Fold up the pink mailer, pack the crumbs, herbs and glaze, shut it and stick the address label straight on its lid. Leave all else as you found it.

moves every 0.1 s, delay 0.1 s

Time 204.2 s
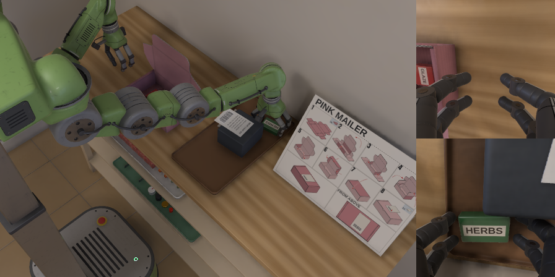C553 R559807497511599505419505558078t518453647i518547647m482547646r482453647e488731452 L422791558512598488432517571038t518527647i518473646m482473646r482527647e372755505

Rt500505500i500495500m500495500r500505500
Rt500505500i500495500m500495500
Rt500504500i500495500m500495500r500505500
Rt500504500i500495500m500495500r500505500
Rt500500499i500499500m500495500r500505500
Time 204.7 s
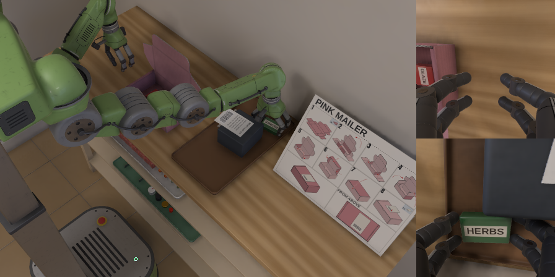C553 R559807497511599505419506558068t518458647i518542647m482542646r482457647e488731452 L422791558512598488432517571038t518527647i518473646m482473646r482527647e372755505

Rt500502500i500496500m500496500r500504500
Rt500506499i500491499m500491499r500509499
Rt500510499i500485498m500486498r500514498
Rt500510499r500515498
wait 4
R498498498
hold
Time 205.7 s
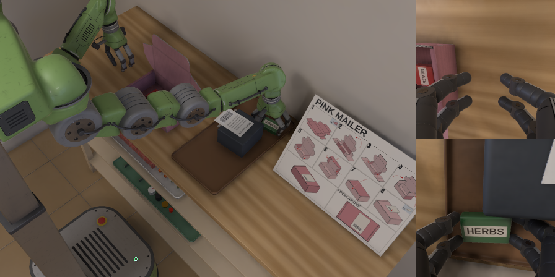C553 R559807497511599505419506558065t518459646i518541646m482540646r482459646e488731452 L422791558512598488432517571038t518527647i518473646m482473646r482527647e372755505

R499498498
hold
hold
R497481499
